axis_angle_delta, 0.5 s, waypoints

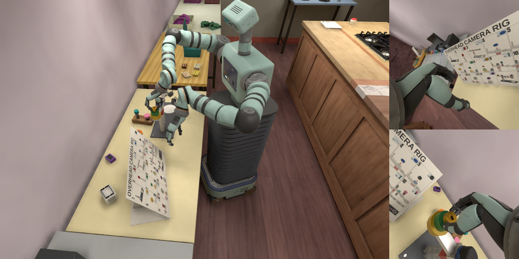R 534 15 1041, 0 0 -100, 99 -11 0, 27, tips 13 19 104, 18 58 105, 4 59 105. L 476 299 1069, -5 5 -100, -77 -64 1, 59, tips 13 -3 105, 18 -75 105, 3 -75 106. Base. Camera 570 947 1762, -20 -68 -70, -96 28 -1

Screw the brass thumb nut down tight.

right position: 0.0 0.0 0.0; rotation: -0.45 0.84 -0.30 0.3; gripper: 3.3; thumb: 0.0 -0.4 0.0; index: 0.0 0.4 0.0; middle: 0.0 0.3 0.0
left position: 0.0 -0.1 0.0; rotation: 0.98 0.14 -0.17 0.1; gripper: 6.0; thumb: 0.0 0.0 0.0; index: 0.0 0.0 0.0; middle: 0.0 0.0 0.0
